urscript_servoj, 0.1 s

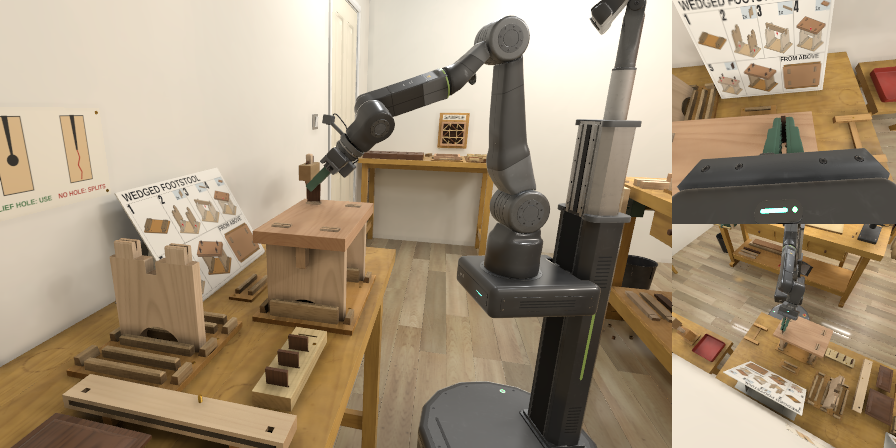R joints -2 21 88 153 -31 -142, 627 24 255, 67 -21 -72, -31 -95 -1, 6. Torso joints 426. Base. Camera 643 1052 441, -7 -96 -27, -100 7 1
servoj([-0.0315, 0.3580, 1.5388, 2.6760, -0.5486, -2.4788])
rq_move(242)
set_torso([0.426])
set_base([0.000, 0.000, 0.0000])

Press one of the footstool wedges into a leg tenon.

servoj([-0.0299, 0.3707, 1.5532, 2.6663, -0.5228, -2.4658])
rq_move(255)
